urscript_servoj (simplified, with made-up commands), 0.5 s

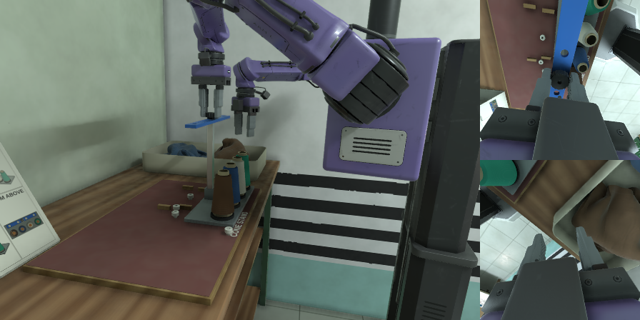R joints 112 61 72 115 -46 -105 19, 454 -239 186, 0 0 -100, 91 -41 0, 50. L joints 129 20 68 98 -26 -97 13, 450 25 272, 0 0 -100, -99 -12 0, 29. Torso joints 736. Base. Camera 62 762 341, 37 -90 -23, -92 -38 3
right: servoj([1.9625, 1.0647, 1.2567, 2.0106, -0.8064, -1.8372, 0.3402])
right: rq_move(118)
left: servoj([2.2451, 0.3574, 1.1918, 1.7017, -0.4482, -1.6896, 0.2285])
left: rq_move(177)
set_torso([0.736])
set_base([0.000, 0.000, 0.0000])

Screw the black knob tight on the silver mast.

right: servoj([1.9633, 1.0652, 1.2567, 2.0112, -0.8057, -1.8381, 0.3408])
left: servoj([1.9948, 0.4123, 1.4692, 1.6974, -0.5438, -1.9491, -0.7602])
left: rq_move(255)
set_base([0.000, 0.000, -0.0002])
